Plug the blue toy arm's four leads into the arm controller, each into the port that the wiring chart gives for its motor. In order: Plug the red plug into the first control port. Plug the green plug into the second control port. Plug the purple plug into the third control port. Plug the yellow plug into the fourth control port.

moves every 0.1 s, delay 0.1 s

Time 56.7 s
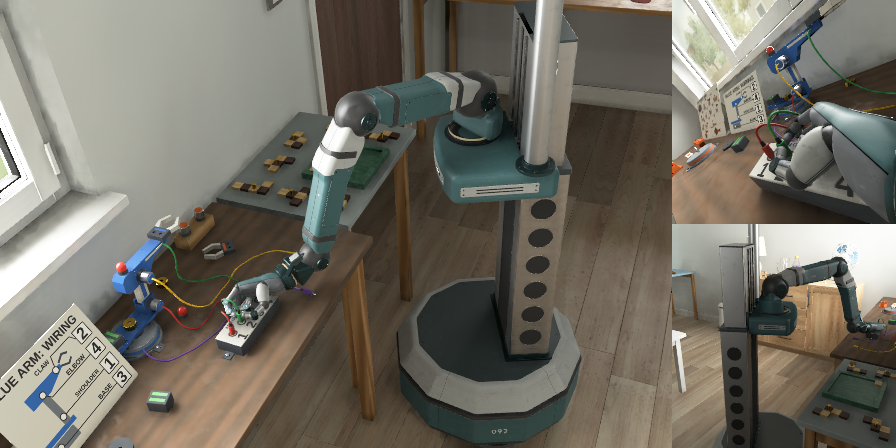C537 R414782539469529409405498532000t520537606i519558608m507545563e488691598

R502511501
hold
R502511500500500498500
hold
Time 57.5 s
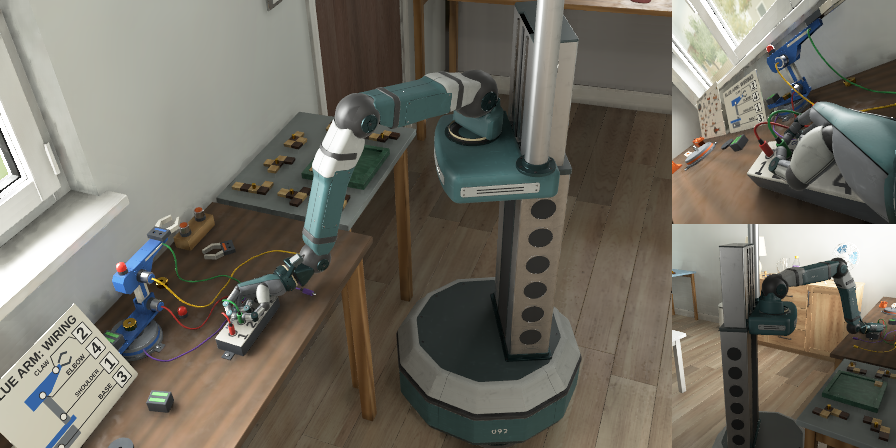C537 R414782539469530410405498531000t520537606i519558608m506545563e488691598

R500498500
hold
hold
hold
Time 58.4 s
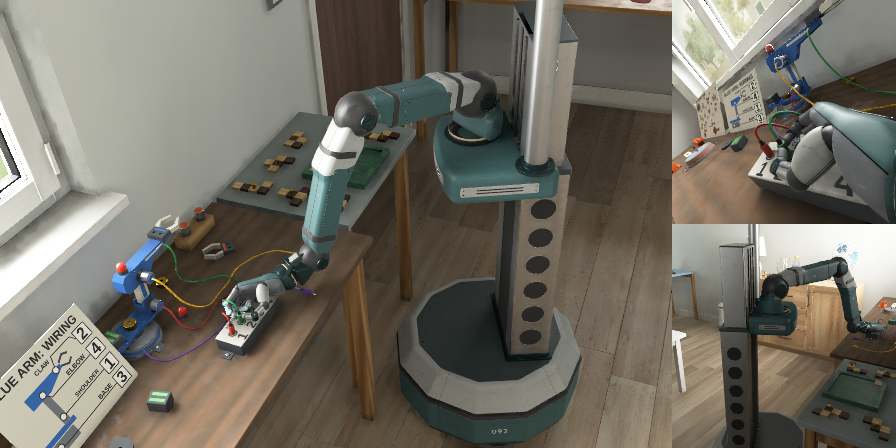C537 R414782539469529409405499532003t518534606i518560607m507544568e488690599

R500501500t499493500i499507500m500499505
Rt499497500i499504500m500500504
Rt500499501
Rm499501502
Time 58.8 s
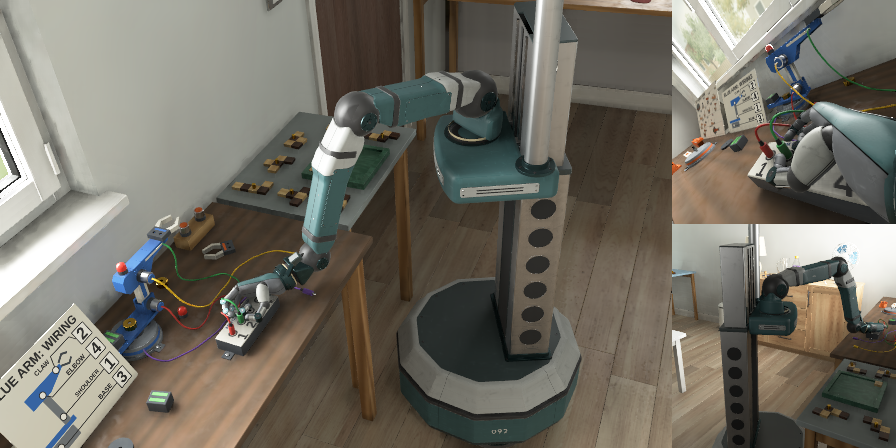C537 R414782539469529409405499532014t517527606i517569607m506543576e488690599

R501500502
R502497507500501500500i500500501
R505492512500501499500i500499501m500501500
R510488517500502497500i500498500m500500499
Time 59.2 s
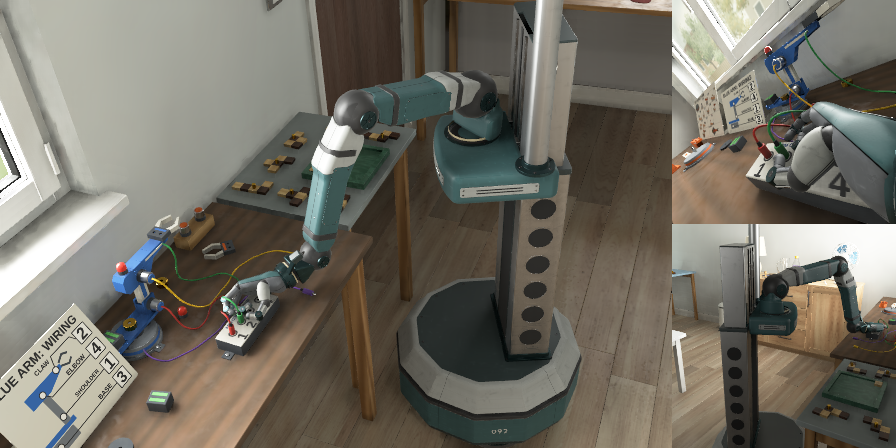C537 R415781542469530410405499533014t517527607i517569608m506544577e488688600

R514485518501502494500m501500498
R519485515502502488500
R523486510503502483500i500499500m500500499
R522488507504502481500i500499500
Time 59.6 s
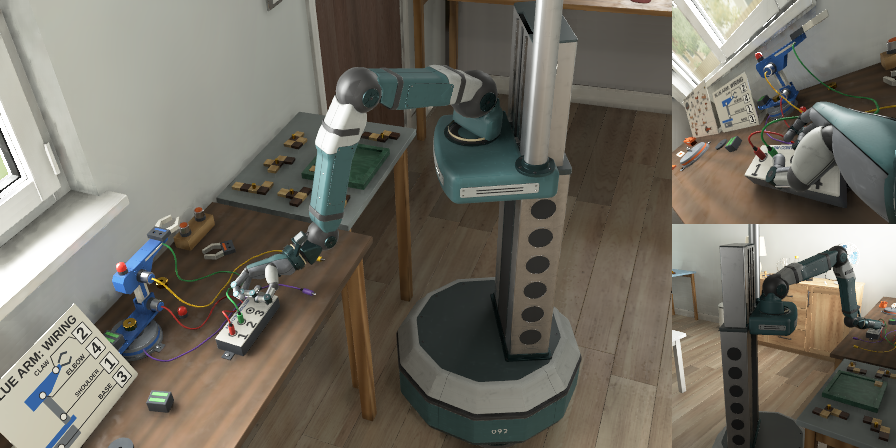C537 R423774549472538412408516536013t517527607i517567608m506544575e492673603

R517491506504503481500
R513494506505503481500
R511496506505504481500
R509496505505504481500
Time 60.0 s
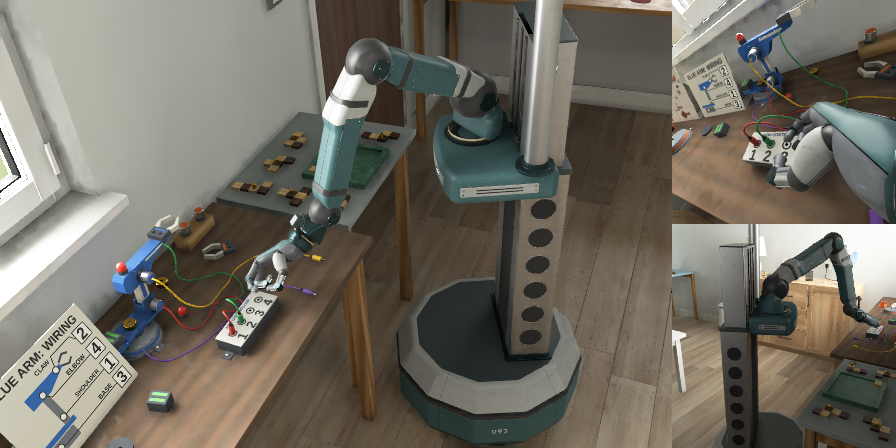C537 R429773551479548415416535541013t517527607i517567608m506543575e498661606

R508497505505505481500
R507497506506505482500
R507497506506505482500
R506497506506506482500
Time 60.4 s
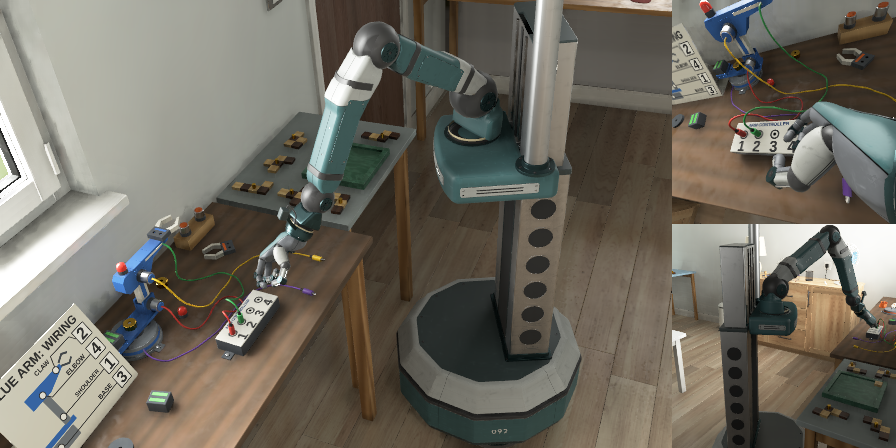C537 R432772553486558420431552550013t517527607i517567608m506543575e502654608

R506498506507506482500
R505498506507506483500
R506498506507507483500
R506497506508507483500
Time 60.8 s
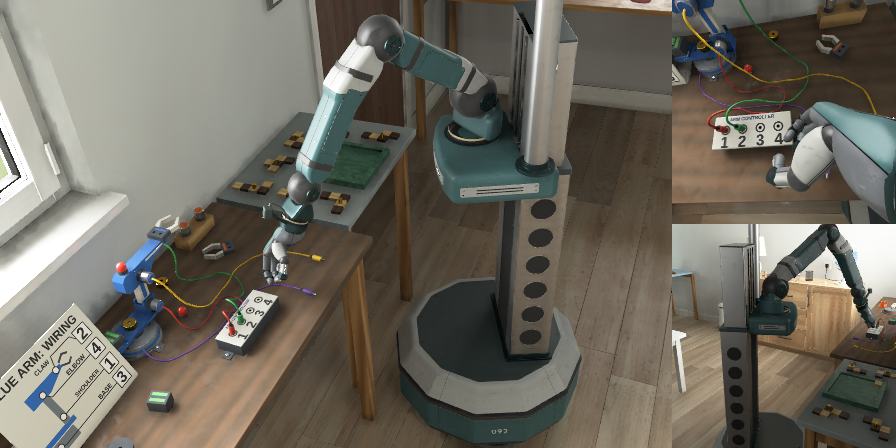C537 R435771556495568427451562561013t517527607i517567608m506543575e504652609

R506498505508507484500
R506499505508507484500
R506499505509507484500
R506499506509507484500
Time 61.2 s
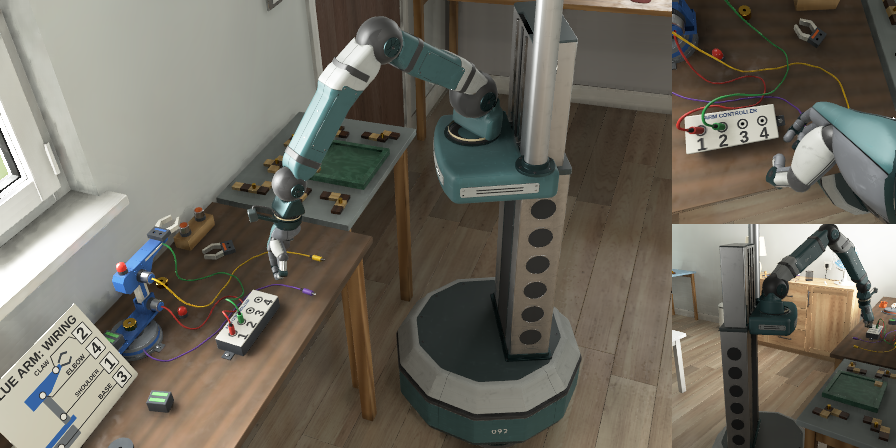C537 R438771559504576435473563573013t517527607i517567608m506543575e502654608

R506501506510508485500
R507502506510508485500
R507503505511507485500
R507504505511507485500
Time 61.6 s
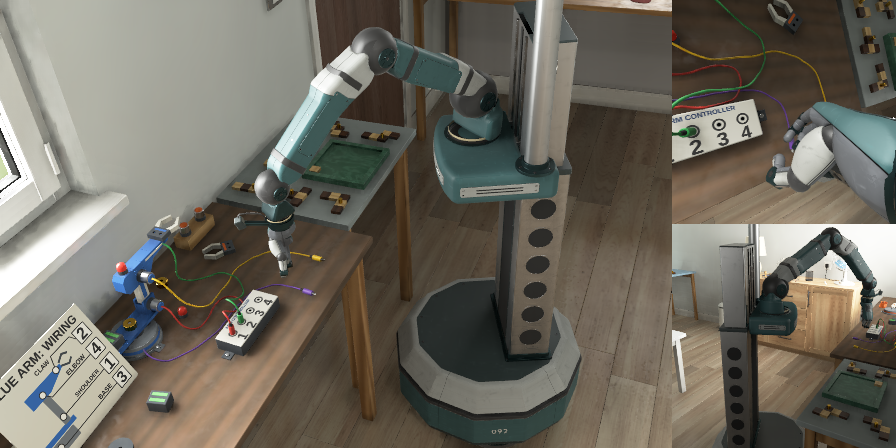C537 R441772561515582445496556583013t517527607i517567608m506543575e499660606

R506506506511507486500
R506508506512507486500
R507511506512507486500
R507513506512507487500
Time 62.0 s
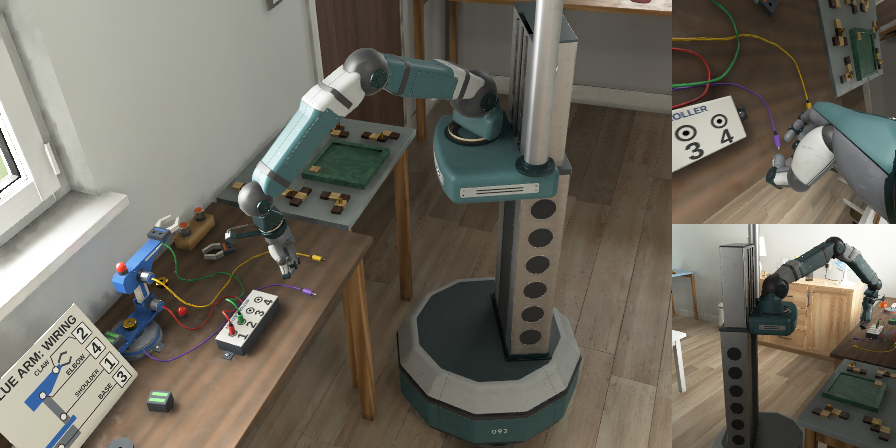C537 R445775564527586457515540590013t517527607i517567608m506543575e494671602

R507514506513507487500
R507515507513507487500
R507516507513506488500
R507515506514506488500
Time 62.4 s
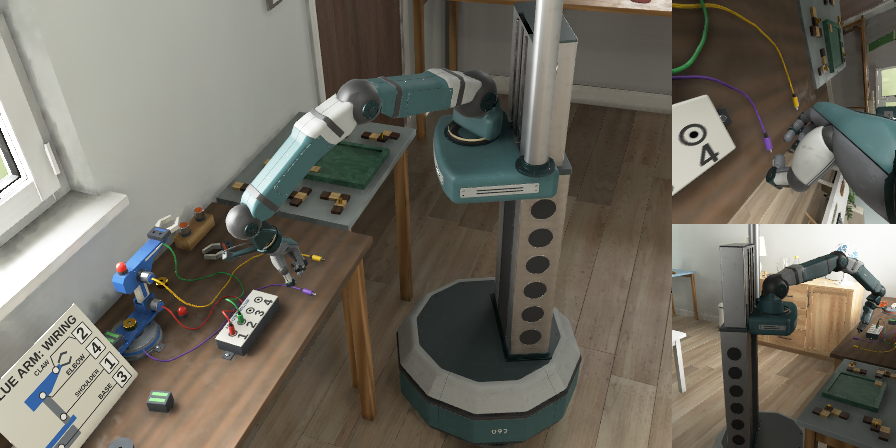C537 R448781567539587470530519594013t517527607i517567608m506543574e489688599

R506514506513505489500
R505511505510504491500
R503507504506502495500
hold
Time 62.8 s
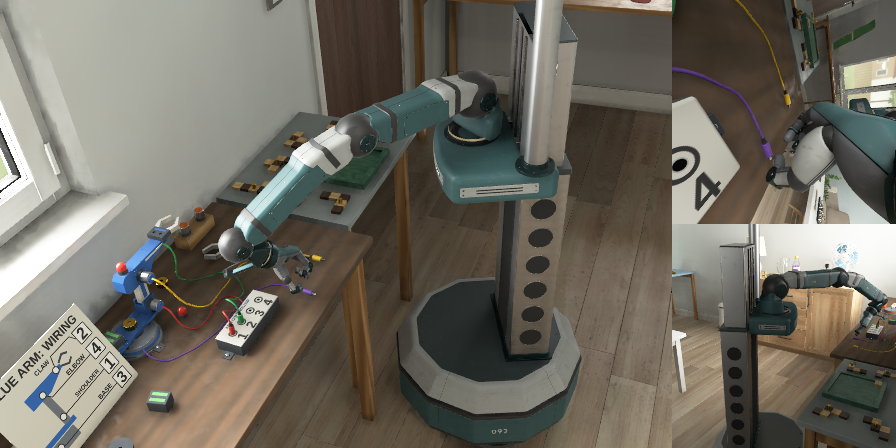C537 R451785570549585480537501593013t517527607i517567608m506543574e487705597

R500501500501500499500
hold
R500501500500500500500
hold
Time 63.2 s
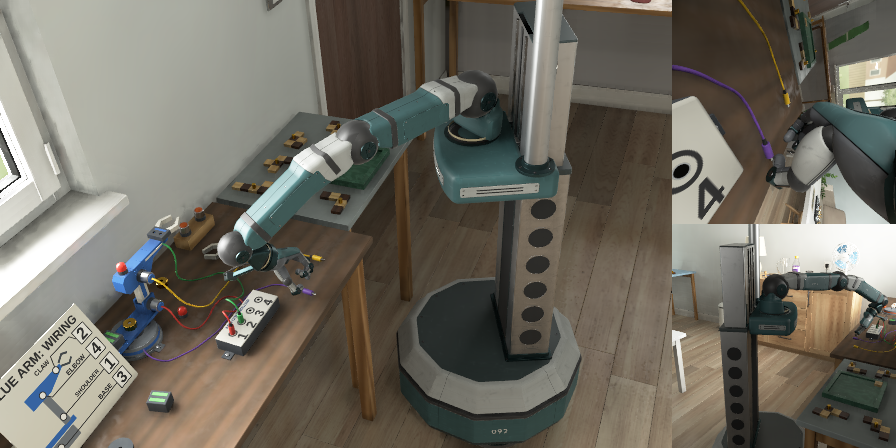C537 R451786569549585481537500593013t517527607i517567608m506543574e487707597

hold
hold
R500505500
R501511501
R501515501
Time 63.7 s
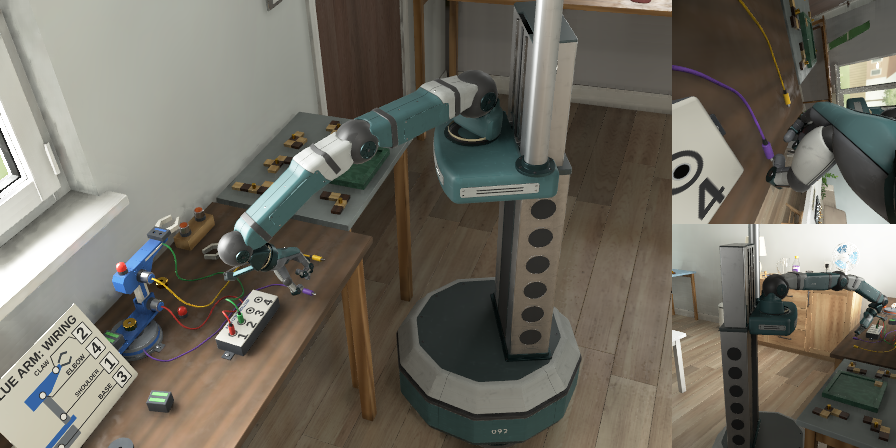C537 R451787570549585481537500593013t517527607i517567608m506543574e487708597

R500514500
R500511500
R500509500
hold
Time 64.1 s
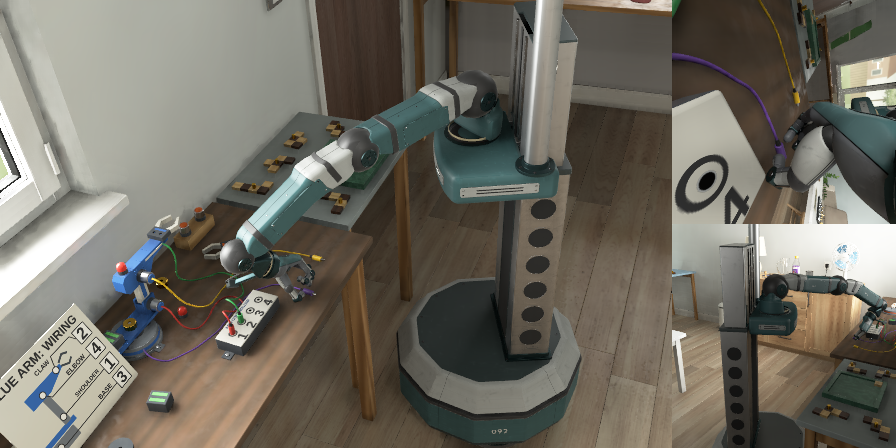C537 R451792570549585481537500593013t517527607i517567608m506543574e487713597

R500503500
hold
hold
Rt500505500i500495500
hold
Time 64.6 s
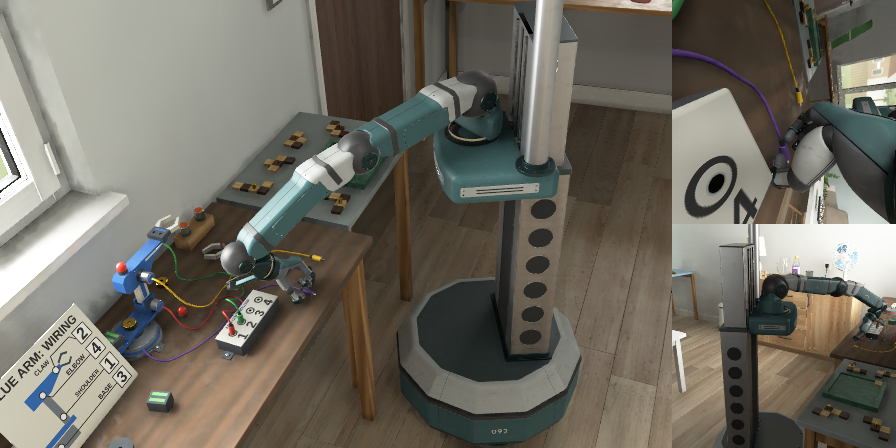C537 R451793570549585481537500593013t517527606i517567608m506543574e487714597

Ri501495500
Ri501495500
hold
Rt500501500i500496501
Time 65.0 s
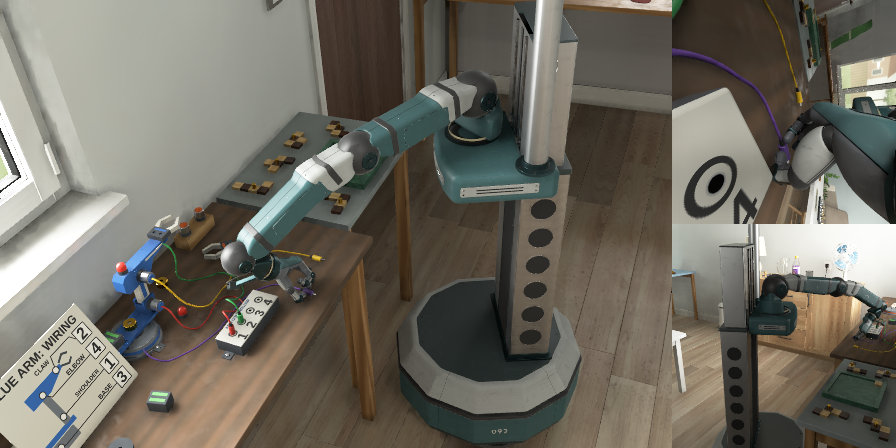C537 R451793570549585481537500593005t517532606i518561607m506543574e487714597

Rt500502500i500496501
Rt500503500i500496501
Rt500503500i500498500
Rt501501499i500498499m500500499
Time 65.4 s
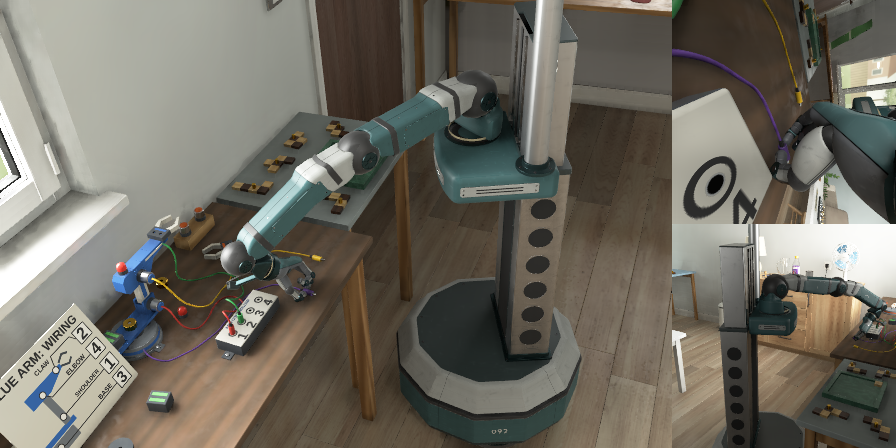C537 R451793570549585481537500593002t517534607i518559608m506543574e487714597

Rt501503498i501496498m500500497
Rt501505497i501493497
R500501500m500500497
R500498500t501506497m500500497
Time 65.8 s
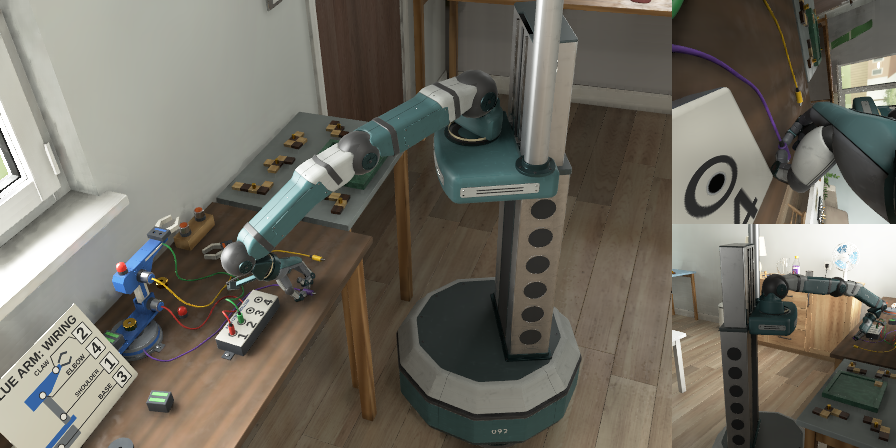C537 R451793570549585481537500593001t517534606i518558607m506543572e487714597

R500495500m500500497
R500490501t501506497i501495498m500500497
R500486501t501504499i500497499m500500497
R500485500t501503499m500500497
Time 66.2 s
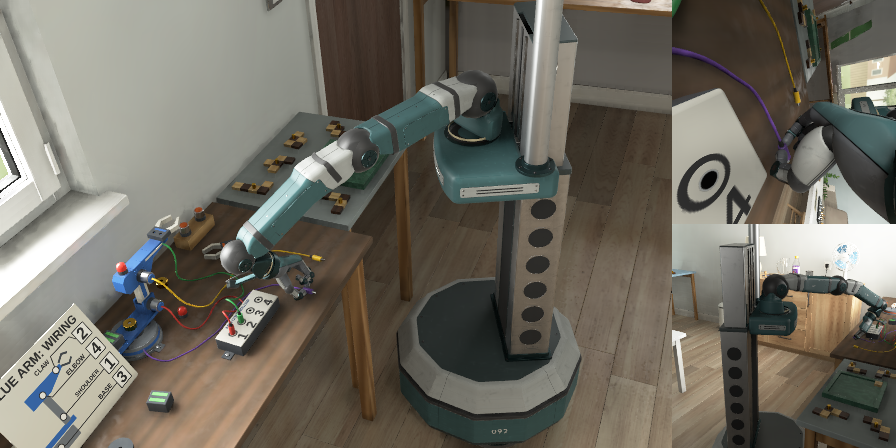C537 R451790570549585480537500593001t517534606i518558607m506544567e487710597

R500487500
R500492500m500501498
Rm500501499
hold
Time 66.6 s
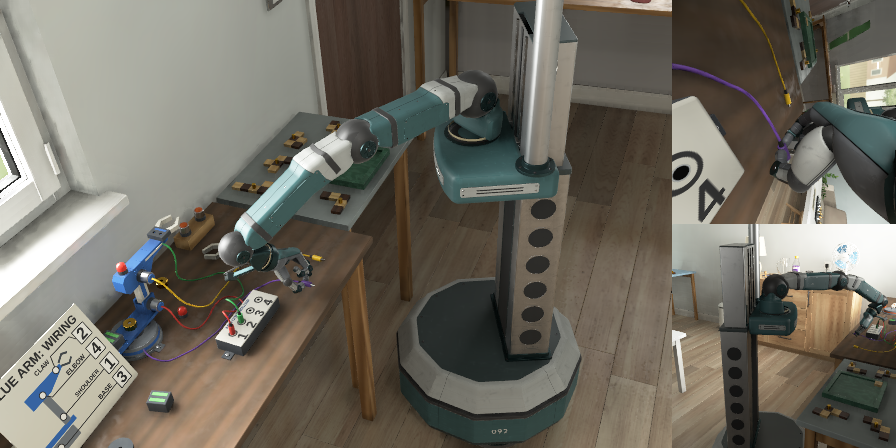C537 R451786570549585480537500593002t517534606i518558607m506544565e487706597

hold
R499496499496499502500t501505498i501495498m500500501
R497493497493497506500t501508496i501493497m501500500
R496489496489496509500t501509495i501492496m500500499
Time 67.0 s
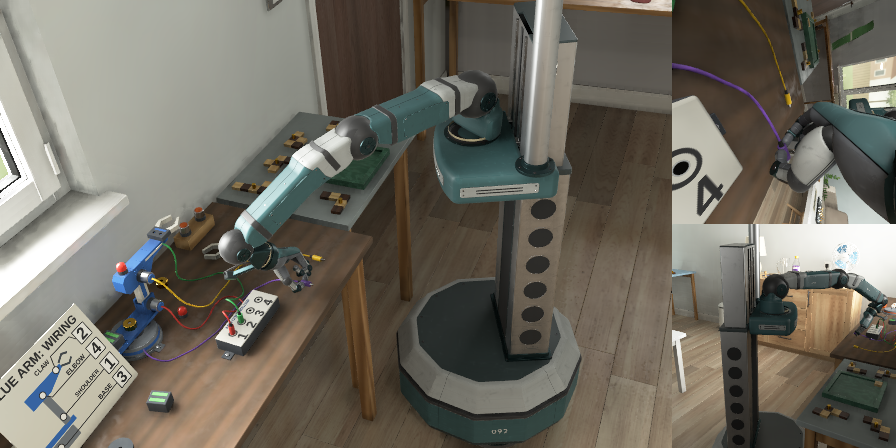C537 R450785569546586477535506593002t517534606i518558608m506544565e487700598

R495488495487495510500t501511495i502491495
R495487495487494511500t501513493i502489493m500501498
R495487495487494512500t502514492i503487492
R495486495487493513500t502516491i503486491
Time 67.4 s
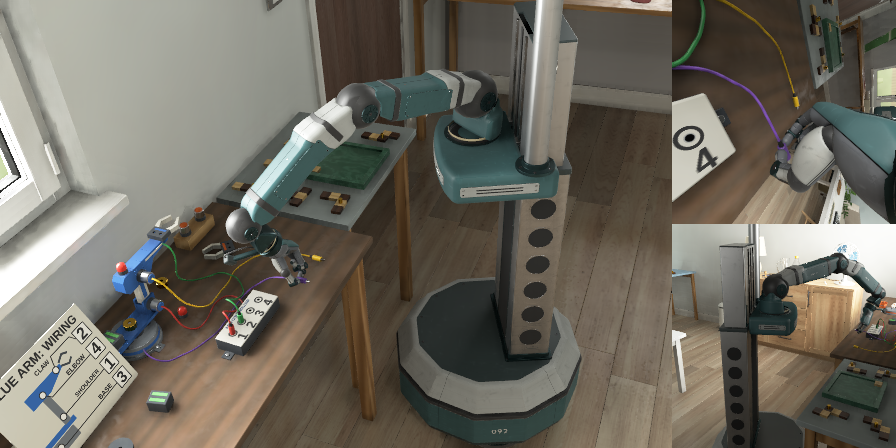C537 R447780567535587465525528593002t517534606i518557608m507545563e490681600

R495486494487493513500t502517489i503485490
R495487494488493513500
R495488494489493513500t502518490i503484490
R495490495489493513500t503516491i502485491
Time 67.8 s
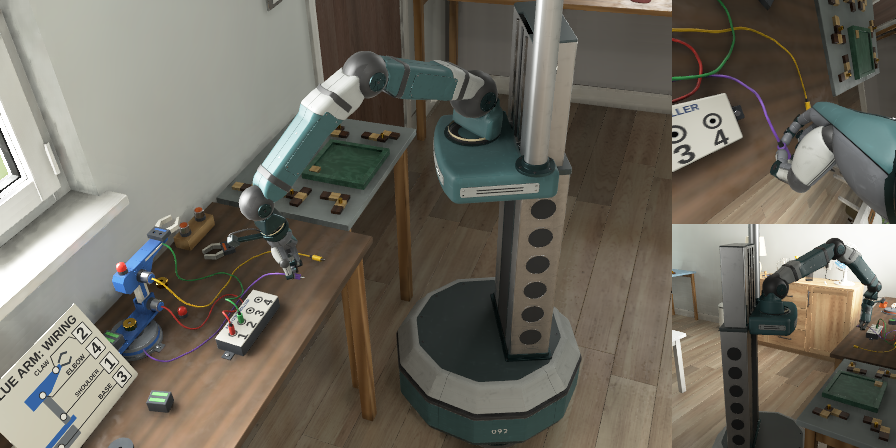C537 R445775564523585453508547588002t517535606i519558608m507545563e496666604

R495492495489492513500t503517490i502484490
R495493495490492514500t503515491i503485491
R495494495490493514500t503514492i503486492
R495496495490493514500t502512494i502489494
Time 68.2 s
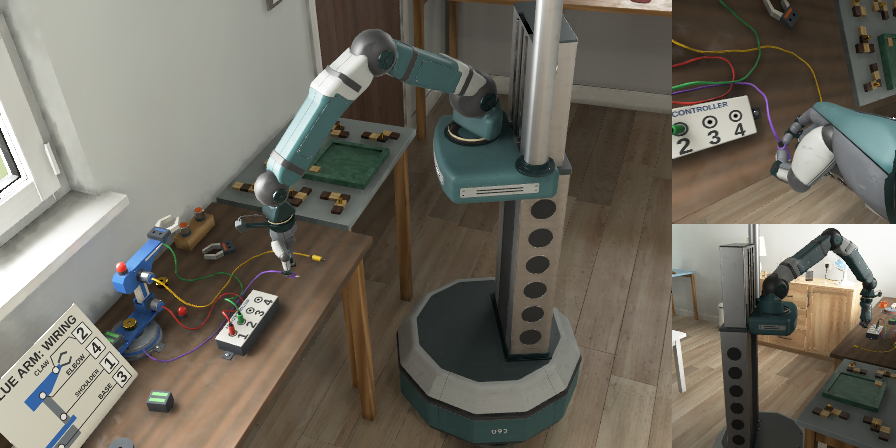C537 R442772561513581442488559580002t517534606i518558608m507545563e501657607

R495498495491492514500t502511494
R495499495491492515500t501512493
R494499496491492515500t502514492i501487492
R495499496492493515500t502512494i500489493
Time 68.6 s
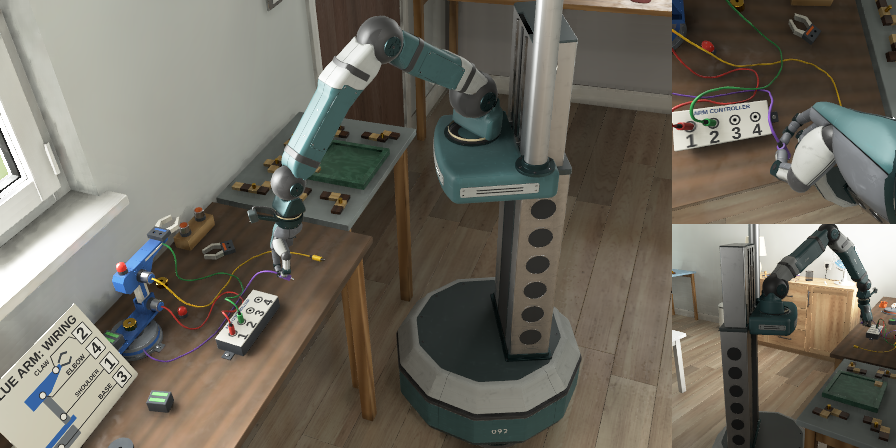C537 R439771559502574432463563568002t517535606i520557608m507545563e504652609

R495500495492493516500t502511495i500490494
R495501495492493516500t502509496i501491495m500500499
R494502496493493516500t502509495
R494502496493493516500t502511494i502490494
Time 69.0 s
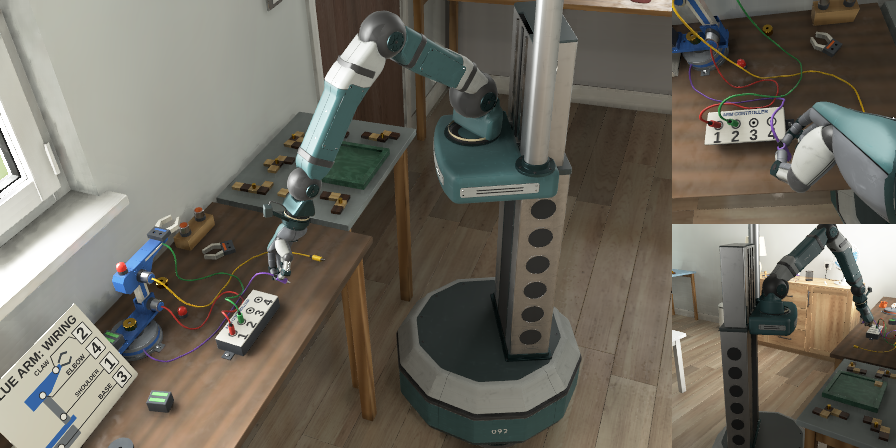C537 R437771556494567426445560558002t517534607i519557608m507545562e505651610

R495502495493494517500t502509495i502492495
R495501495494494517500
R495501495494494517500m500500501
R494501495495494517500t501508496i500493496
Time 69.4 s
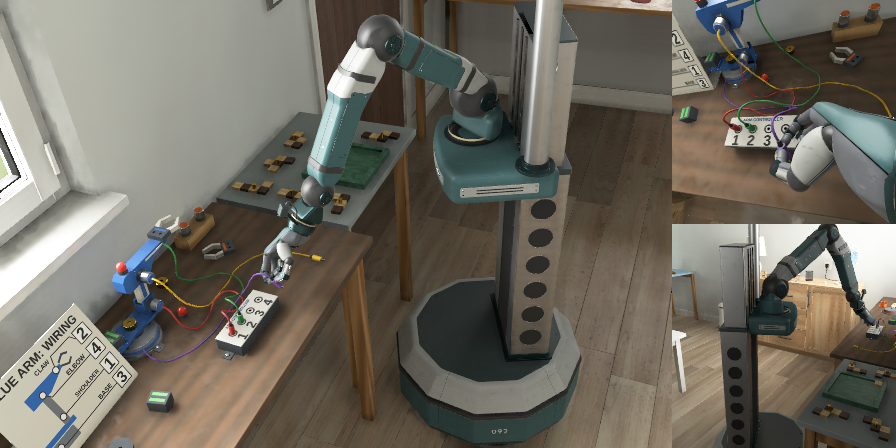C537 R434771554486557419424546546001t518534606i520557608m507545562e503653608

R494502495495495517500t501510495i500491495
R494502495495495518500t501512494i501489494
R494503495495495518500t501510495i502491495
R493503495495496518500t501512494i502489494
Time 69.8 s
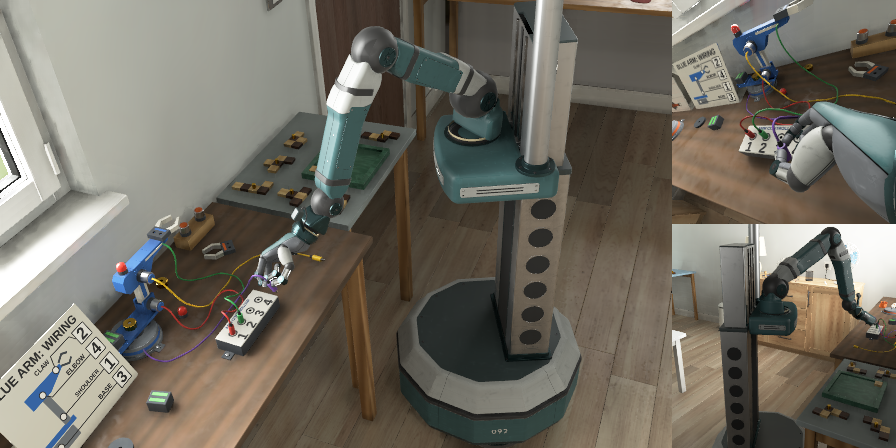C537 R431771551479547415412528538002t518534606i519557608m507545563e499660606

R491504494495497518500t502514493i503488493
R488505494496497518500t502516492i503486492
R484507495496498518500t502518490i504484490
R480509496497499515500t501517490i503485491
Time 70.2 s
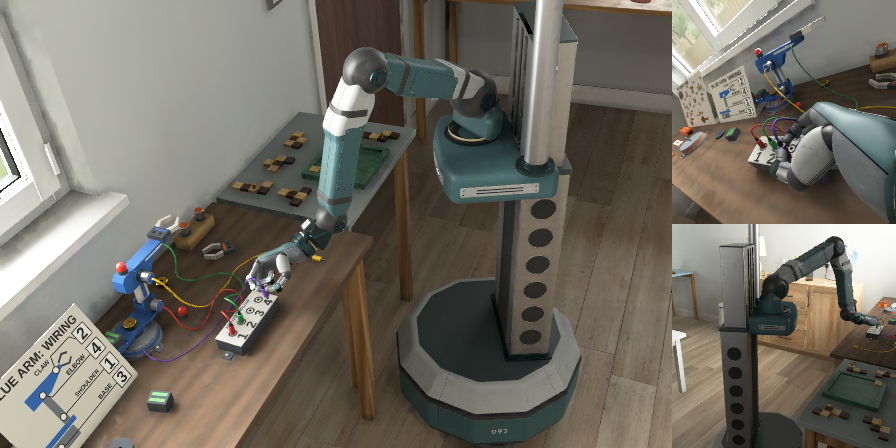C537 R425774549471537412406506533001t518535607i518557608m507545563e493671603

R478510497497500512500i504484490
R481509498498501508500
R487507500499501505500t502517490
R493503501
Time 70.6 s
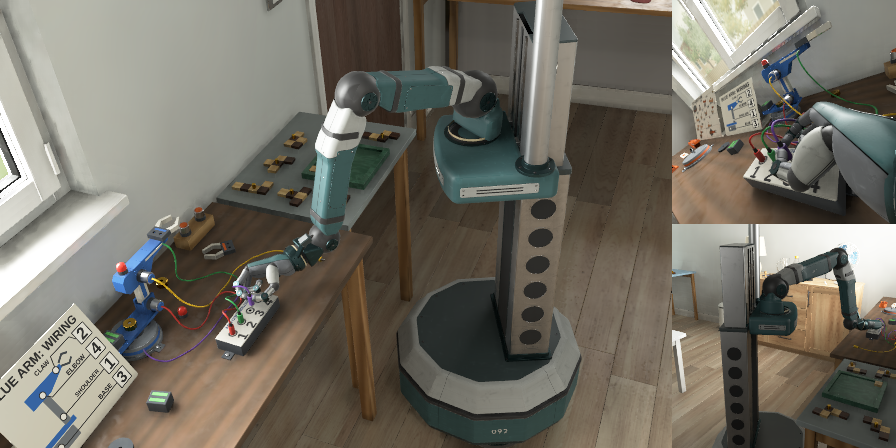C537 R418777548467532411406496534001t517535607i518557608m507545563e489681602

R497500501500500501500t502512493i503488493m500500499
Rt501509496i502492496
hold
hold
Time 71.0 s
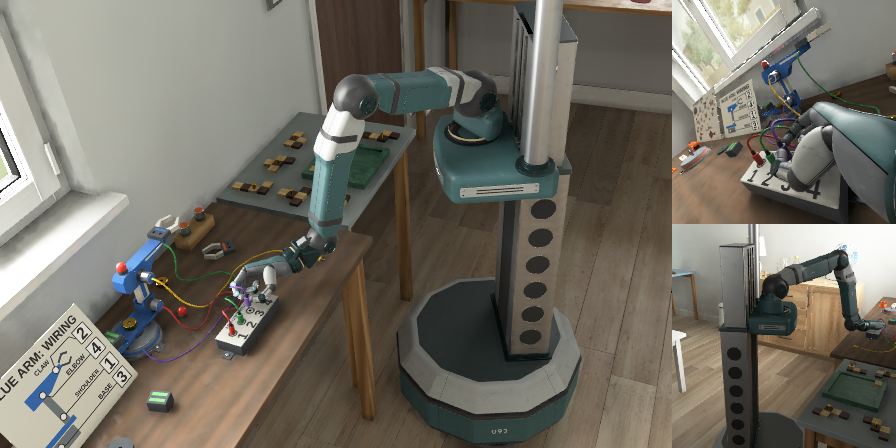C537 R418777548467532411406496534001t517535607i519557608m507545562e489682602

Ri501491495
hold
hold
hold
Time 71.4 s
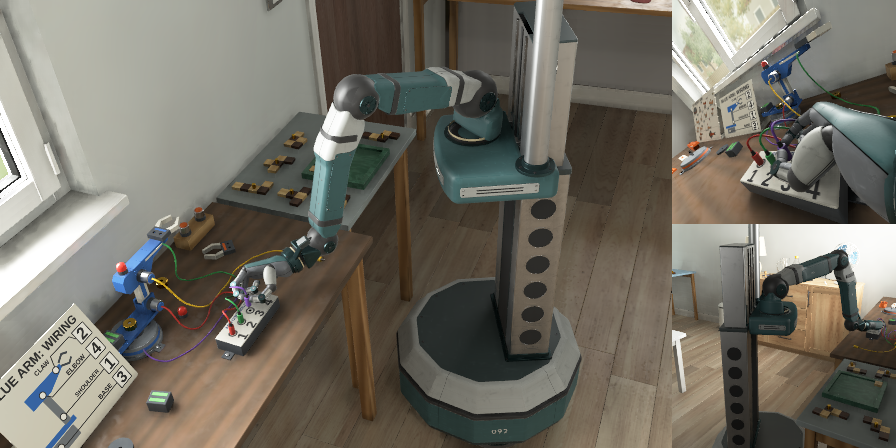C537 R418777548467532411406496534001t517535607i518557608m507545562e489682602

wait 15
R501502499500500501500
R501505499501499501500
R501507499
R500506500
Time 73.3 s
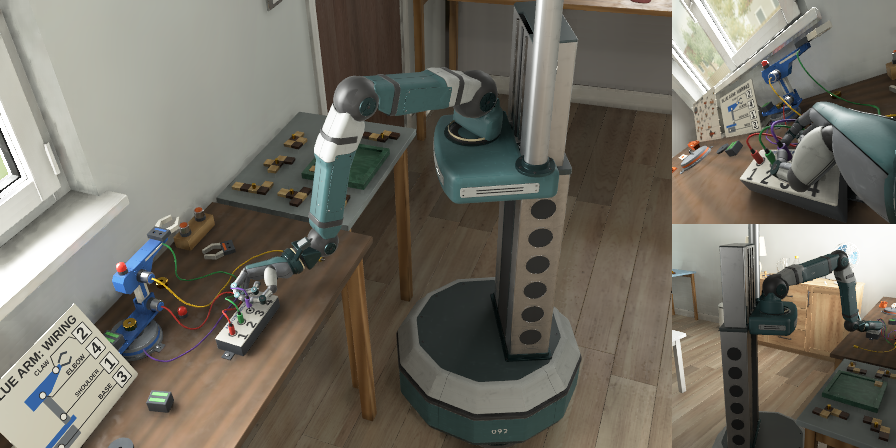C537 R418778548467532411406495533001t517535607i518557608m507545562e488683602

R500507500
R501507500t502510495m500500501
R501506500500500500500t501512494i502489494
Rt502513493i503487492
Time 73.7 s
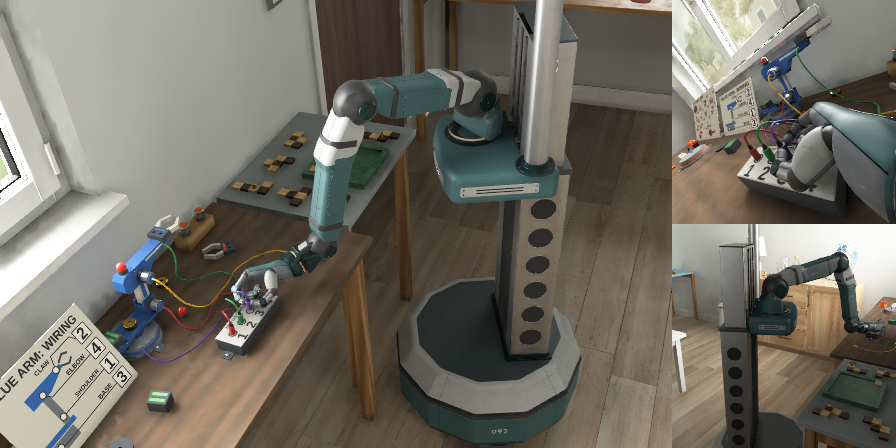C537 R418780548467532411406495533001t518535606i518557608m507545562e488685601

Rt501515492i503486491
Rt502516491i504484490
Rt502518489i504483488
R501504501
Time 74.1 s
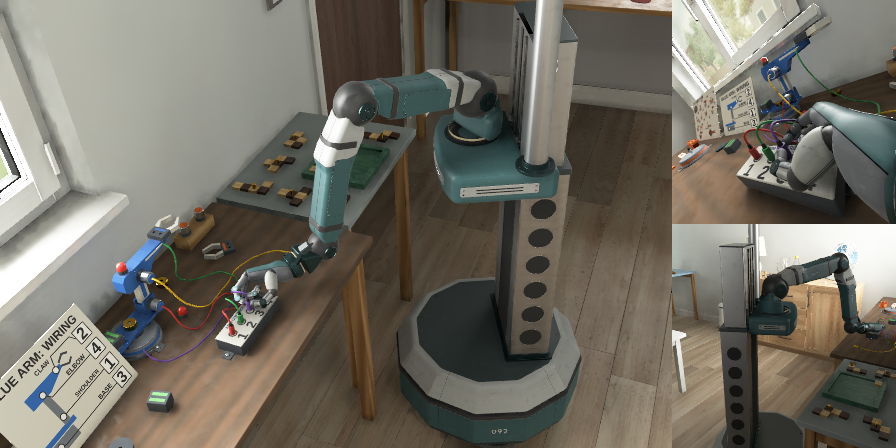C537 R418780548467532411406494533001t518535606i518557608m507545563e488685601

R501505501
R501507501
R502509501
R502510501
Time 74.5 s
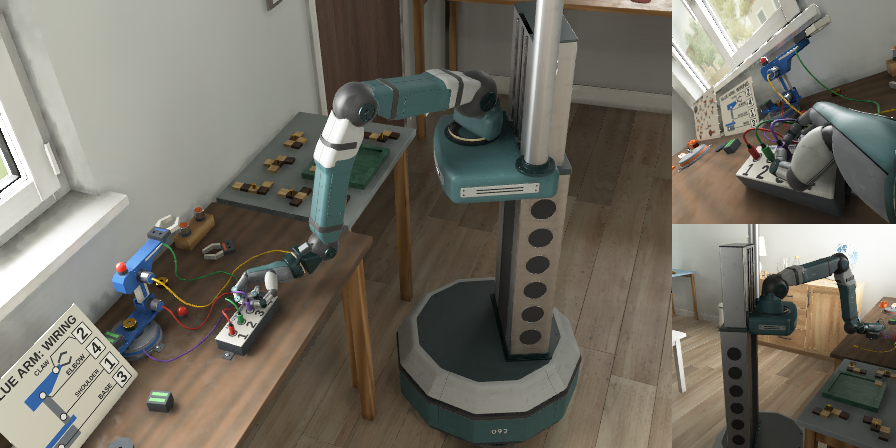C537 R418781548467531411406494533001t519536606i518557608m507545563e488686601

R502511501
R502512501
R502510501
hold
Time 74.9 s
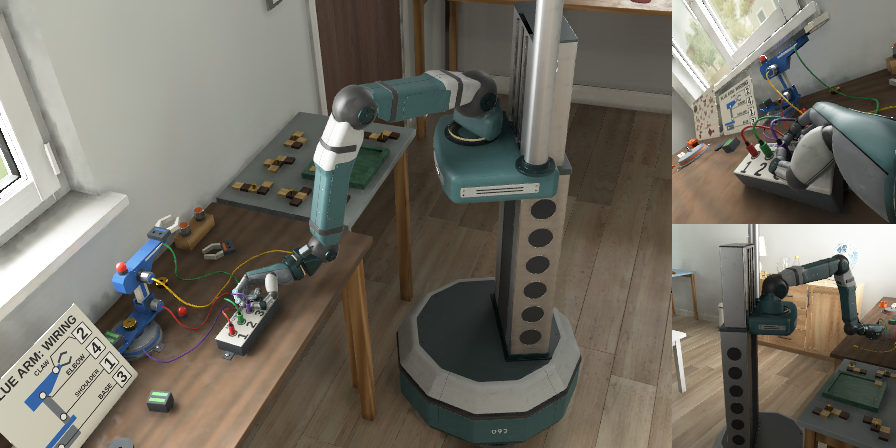C537 R418782548466531411406494533001t520536606i518557608m507545563e487688601

R502509501
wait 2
R502505501
R501502501
R501500500
